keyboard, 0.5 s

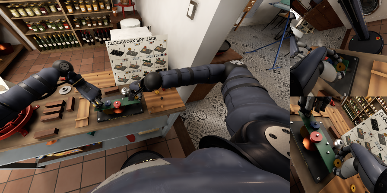R -51 483 339, 1 100 0, -71 0 71, 29, tips 14 25 124, 24 68 125, 6 69 125, -10 43 56, -22 42 51. L -273 483 288, 1 100 0, -86 0 51, 28, tips 16 -24 124, 23 -67 125, 5 -67 125, -10 -43 56, -22 -42 51. Base. Camera 1404, 0 82 58, 100 0 0

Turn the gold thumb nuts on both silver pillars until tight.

R> w1 q43 z2 thumb 1 -2 0 ring 0 -2 6 little 0 -3 7 L> q38 middle 0 -2 0 ring 0 1 1 little 0 1 1
